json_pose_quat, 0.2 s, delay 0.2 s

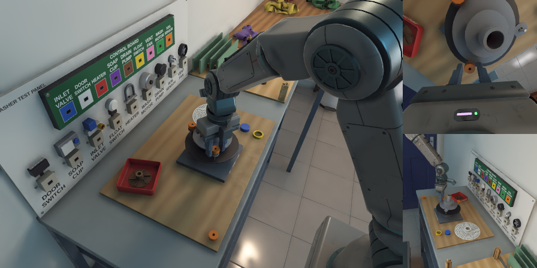R 505 -128 961, 0 0 -100, -46 -89 0, 34. Base. Camera 275 358 1527, 36 -63 -69, -85 -53 4
{"arm": {"position": [0.505, -0.128, 0.961], "rotation": [0.000, -0.972, 0.235, -0.002], "gripper": 0.034}, "base": [0.000, 0.000, 0.000]}

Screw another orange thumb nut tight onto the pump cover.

{"arm": {"rotation": [-0.003, -0.967, -0.254, -0.001]}}
